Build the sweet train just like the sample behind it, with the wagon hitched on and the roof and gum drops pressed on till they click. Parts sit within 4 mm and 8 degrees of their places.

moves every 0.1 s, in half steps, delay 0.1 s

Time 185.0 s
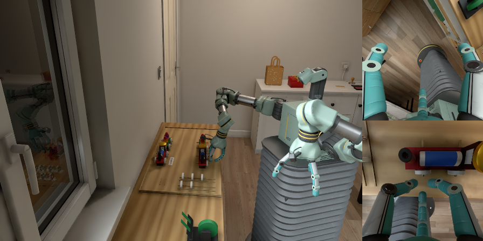C523 R544715614474597502555513583024t500480647i517510646m483510647e567640681 L600647458500600500405500530142t500582647i571459647m429459647e662615437

R470432446500502496500t500490500i509505500m491505500
R453472411501500494500t500484500i514508500m486508500
R439510388499502492500
R434530379499502492500
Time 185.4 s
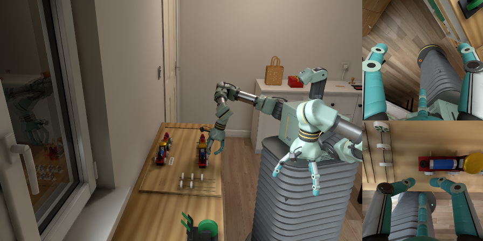C523 R538704603477597502556512582046t500468647i527515647m474515647e560635668 L600647458500600500405500530142t500582647i571459647m429459647e661615437

R436538381499502492500
R436538381499502494500
R438538383497502494500
R438538383497502494500
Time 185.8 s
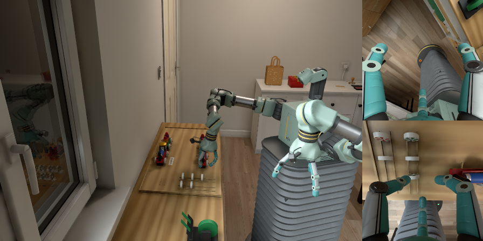C523 R528710584482598502558509581056t500464647i531518647m469518647e553639650 L599647458500600500405500530142t500582647i571459647m429459647e662615437

R444534398
R454526418499500496500
R472516450
hold
